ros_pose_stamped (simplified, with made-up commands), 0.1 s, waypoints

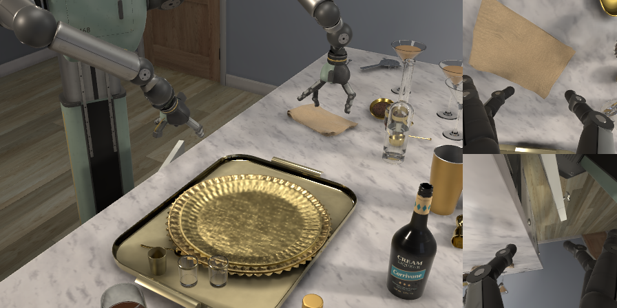R 370 172 55, -36 51 -78, -87 -49 9, 78, tips 0 -49 145, 23 103 129, 0 47 147, -23 102 129. L 495 626 89, 0 -1 -100, 82 57 0, 85, tips 0 52 145, 23 -103 129, 0 -50 147, -23 -103 129. Camera 1801 -417 861, -77 40 -50, 46 89 0
right_pose: {position: {x: 0.3704, y: 0.1723, z: 0.0545}, orientation: {x: -0.808, y: 0.488, z: 0.303, w: 0.130}}
right_gripper: {position: 0.0782}
right_thumb: {thumb_x: 0.0000, thumb_y: -0.0488, thumb_z: 0.1451}
right_index: {index_x: 0.0230, index_y: 0.1027, index_z: 0.1291}
right_middle: {middle_x: 0.0000, middle_y: 0.0471, middle_z: 0.1465}
right_ring: {ring_x: -0.0230, ring_y: 0.1025, ring_z: 0.1290}
left_pose: {position: {x: 0.4952, y: 0.6259, z: 0.0886}, orientation: {x: 0.466, y: 0.885, z: -0.003, w: 0.003}}
left_gripper: {position: 0.0845}
left_thumb: {thumb_x: 0.0000, thumb_y: 0.0519, thumb_z: 0.1453}
left_index: {index_x: 0.0230, index_y: -0.1028, index_z: 0.1291}
left_middle: {middle_x: 0.0000, middle_y: -0.0503, middle_z: 0.1468}
left_ring: {ring_x: -0.0230, ring_y: -0.1027, ring_z: 0.1292}

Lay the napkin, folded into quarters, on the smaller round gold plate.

right_pose: {position: {x: 0.3708, y: 0.1721, z: 0.0544}, orientation: {x: -0.806, y: 0.491, z: 0.303, w: 0.131}}
right_gripper: {position: 0.0783}
right_thumb: {thumb_x: 0.0000, thumb_y: -0.0492, thumb_z: 0.1451}
right_index: {index_x: 0.0230, index_y: 0.1031, index_z: 0.1291}
right_middle: {middle_x: 0.0000, middle_y: 0.0475, middle_z: 0.1465}
right_ring: {ring_x: -0.0230, ring_y: 0.1026, ring_z: 0.1290}
left_pose: {position: {x: 0.4813, y: 0.6300, z: 0.0851}, orientation: {x: 0.125, y: 0.992, z: -0.002, w: 0.003}}
left_gripper: {position: 0.0860}
left_thumb: {thumb_x: 0.0000, thumb_y: 0.0529, thumb_z: 0.1452}
left_index: {index_x: 0.0230, index_y: -0.1028, index_z: 0.1292}
left_middle: {middle_x: 0.0000, middle_y: -0.0510, middle_z: 0.1467}
left_ring: {ring_x: -0.0230, ring_y: -0.1027, ring_z: 0.1293}
